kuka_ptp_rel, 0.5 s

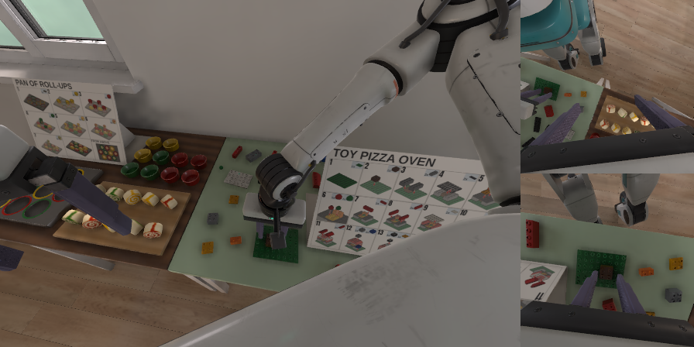R joints 112 24 -132 130 -94 53 -52, 304 -117 48, 0 0 -100, 49 87 0, 44. L joints 120 54 -90 127 -61 98 -105, 314 200 283, 0 0 -100, 0 100 0, 128. Torso joints 308. Base. Head -20 50. Camera 142 -26 532, 61 -22 -76, -34 -94 0

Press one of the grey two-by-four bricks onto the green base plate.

R: PTP_REL {A1 -4.89, A2 5.72, A3 5.32, A4 -9.85, A5 4.24, A6 5.81, A7 4.20}
R: GRIP(87.8)
L: PTP_REL {A1 0.01, A2 0.02, A3 0.00, A4 0.09, A5 0.00, A6 -0.03, A7 0.06}
